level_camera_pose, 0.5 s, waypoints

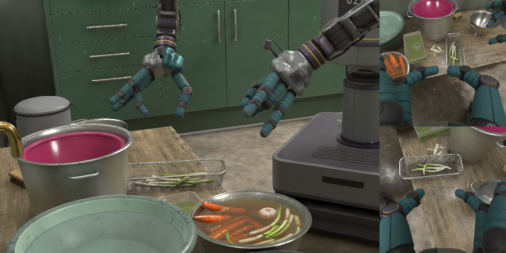R -131 515 1814, -10 78 -61, -99 -7 8, 95, tips 0 -72 232, 37 159 211, 0 51 234, -37 164 207. L 139 451 1545, -80 60 -4, -5 0 100, 22, tips 0 27 208, 37 -164 207, 0 -23 211, -37 -164 207. Camera 985, -1 31 95, 100 5 0
R467629704490578439401493508095t500500500i500500500m500500500r500500500 L535613636420560496495500600022t500500500i500500500m500500500r500500500

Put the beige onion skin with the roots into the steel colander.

R482639696498575434400496498054t500521499i500505496m500477477r500499500
